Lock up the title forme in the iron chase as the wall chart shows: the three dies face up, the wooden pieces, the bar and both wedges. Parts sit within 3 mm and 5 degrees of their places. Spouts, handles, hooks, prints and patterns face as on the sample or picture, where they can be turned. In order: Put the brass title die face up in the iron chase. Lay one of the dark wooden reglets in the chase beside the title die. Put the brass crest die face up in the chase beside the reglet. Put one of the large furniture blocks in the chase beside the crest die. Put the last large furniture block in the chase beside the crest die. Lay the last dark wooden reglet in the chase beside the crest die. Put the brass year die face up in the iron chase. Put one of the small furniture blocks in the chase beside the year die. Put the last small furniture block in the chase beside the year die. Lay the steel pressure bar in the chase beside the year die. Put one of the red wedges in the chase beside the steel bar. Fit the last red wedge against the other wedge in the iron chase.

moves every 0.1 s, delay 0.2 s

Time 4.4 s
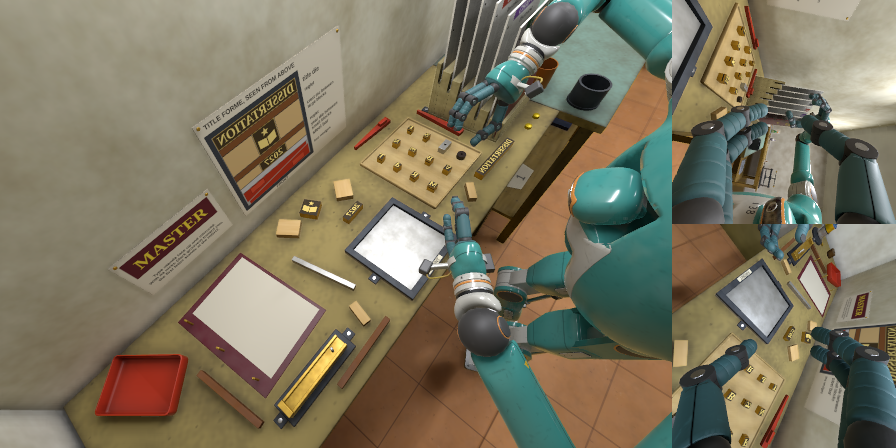C559 R560622380439564454429430497060t500461646i512538647m488538647e648594459 L547633334502507600487401507036t500528645i512474647m488474647e583651215

B500502498
B502505495
B504510491
B506515488
B508520484
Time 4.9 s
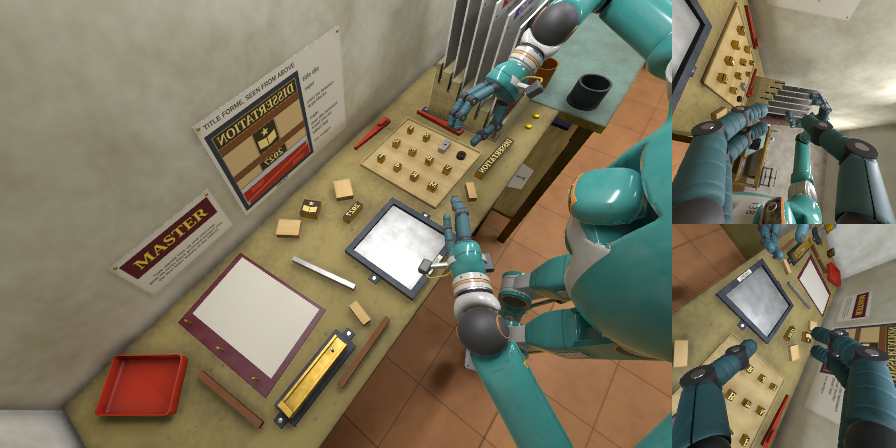C559 R560622380438564455429430498060t500461646i512538647m488538647e649594457 L546633334503507600487401508036t500528645i512474647m488474647e580651214

B511524480
B512528476
B513531473
B515533471
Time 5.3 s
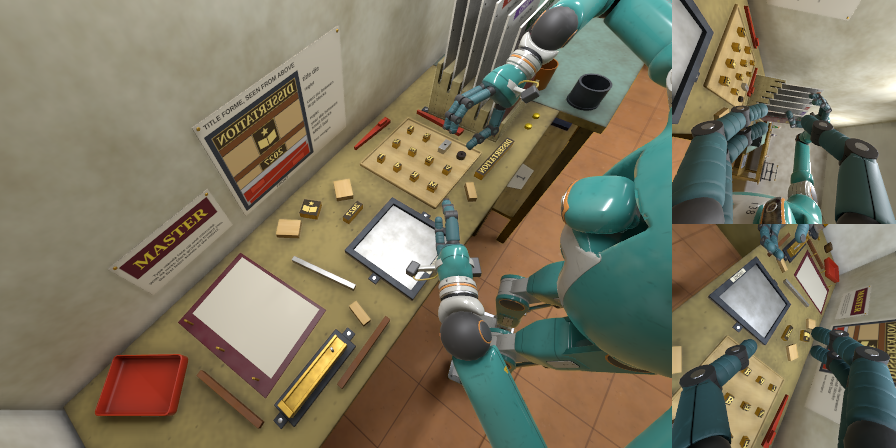C559 R556622377436564458429430502060t500461646i512538647m488538647e649594449 L540633332508507599488401508036t500528645i512474647m488474647e566651211

B516535470
B516536470
B516536469
B516536469
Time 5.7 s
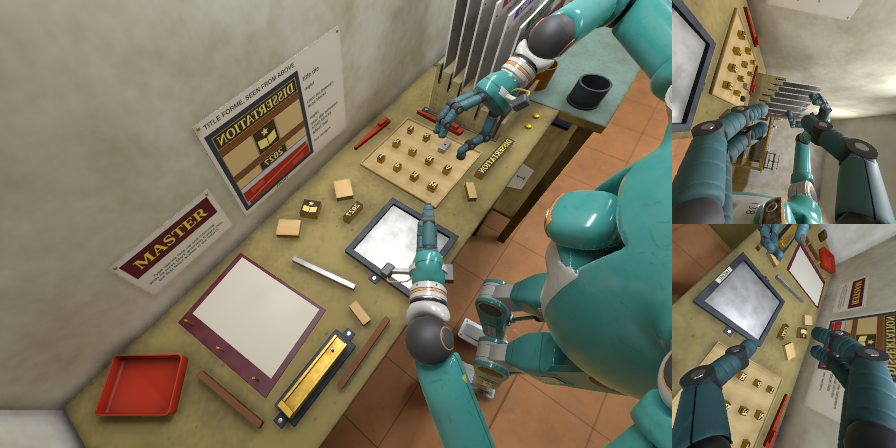C559 R550622374432564464429430508060t500461646i512538647m488538647e649594437 L530633330517507598488401509036t500528645i512474647m488474647e545651207

B515535469
B514534471
B514532473
B513529475
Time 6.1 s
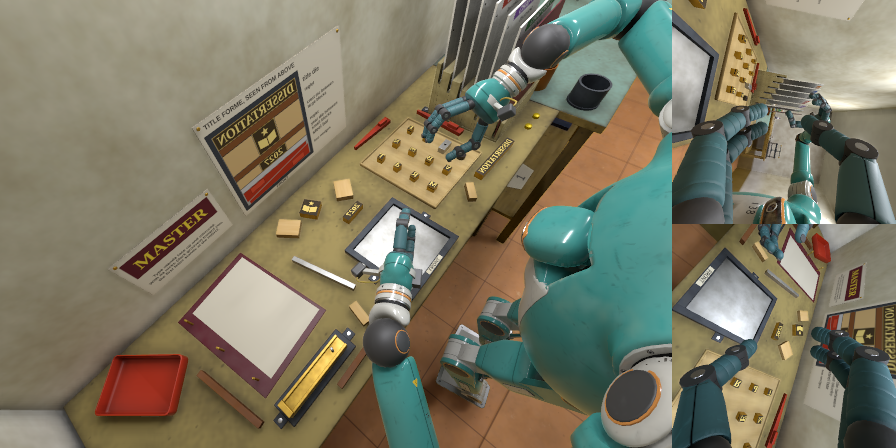C559 R543622370429564471430430514060t500461646i512538647m488538647e648594424 L519633329526507596489401510036t500528645i512474647m488474647e523651205

B511524479
B509521482
B507517486
B505512490
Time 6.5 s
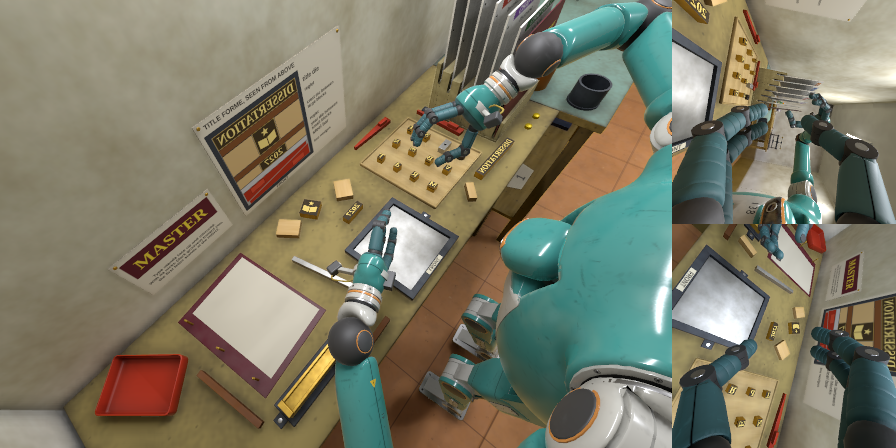C559 R538622368428565476431430519060t500461646i512538647m488538647e646594415 L511633329533507594490401511036t500528645i512474647m488474647e507651205

B503507494
hold
hold
hold
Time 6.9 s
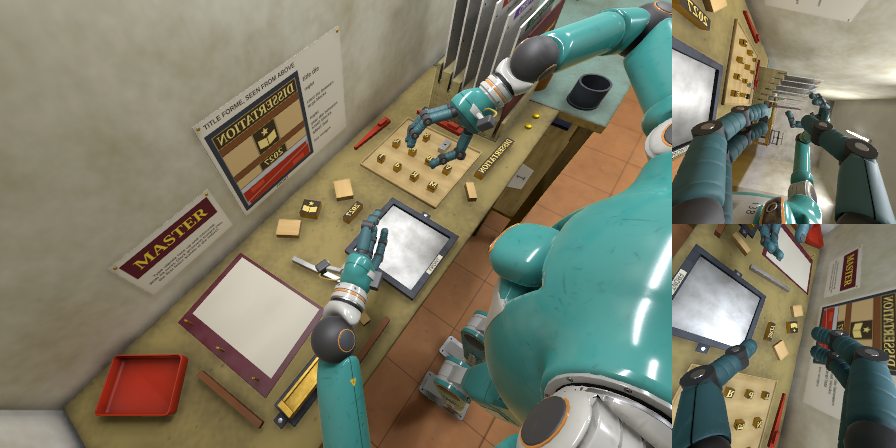C559 R535622368427565478432430521060t500461646i512538647m488538647e646594412 L508633329535507593490401511036t500528645i512474647m488474647e502651205

hold
hold
R504504503501499496500t500506500i500494500m500494500 L493501497495501501500t500496500i500505500m500505500
R510508508502498491500t500505500i500496500m500496500 L486503494488502503500
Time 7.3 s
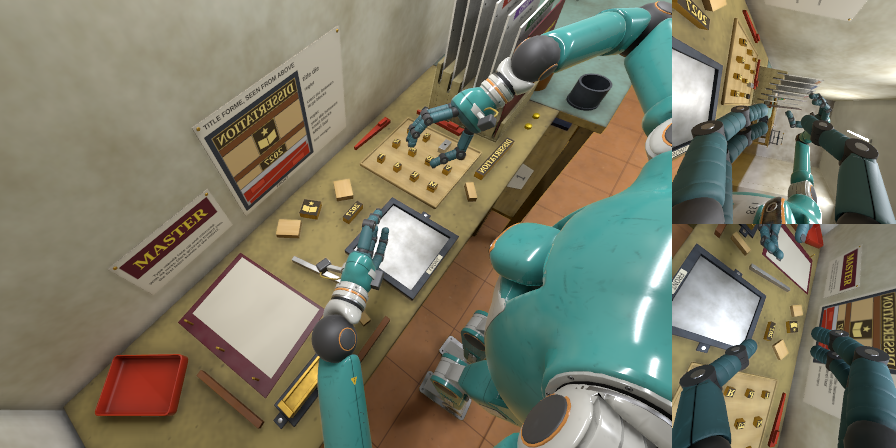C559 R536622368427564478432430521060t500461646i512538647m488538647e646594412 L508633329535507593490401511036t500528645i512474647m488474647e502651205

R518514514504497484500t500509498i500493499m500493499 L476505490479504506500t500496500i500505500m500505500
R524521519504497478500t500503500i500497500m500497500 L467507485471506509500t500500501i500501500m500501500
R528523523504498477500t500505500i500495500m500495500 L462507482467507510500t500495499i500504499m500504499
R530524524503500477500i500495500m500495500 L461507481466507510500t500498500i500501500m500501500
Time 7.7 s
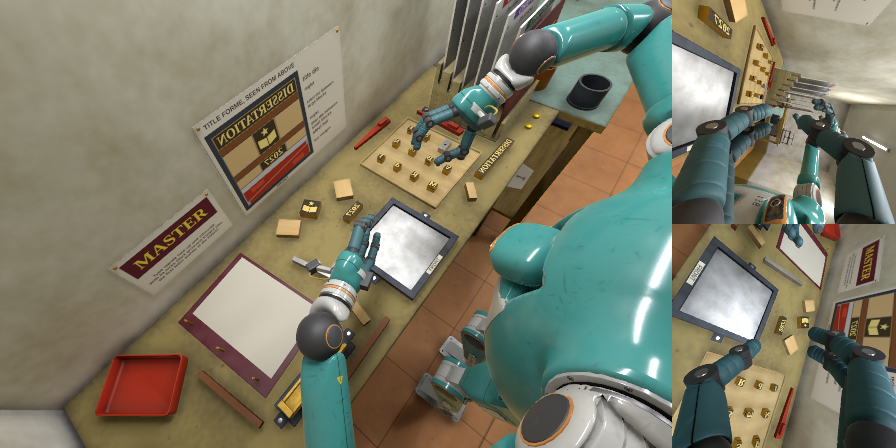C559 R542627372440577478420442516048t500468645i512533646m488533646e646591412 L501635325538530587498406534028t500524645i512479647m488479647e489634205

R531523525503503478500t500504500i500495500m500495500 L462507480466507511500t500495499i500504499m500504499
R531522525503505480500t500510498i500492499m500492499 L463508479465508511500t500501500i500499500m500499500
R531522525502506482500t500521493i500484496m500484496 L463508477465508511500t500500501
R531522525501508484500t500505499i500496499m500496499 L463509476465508512500
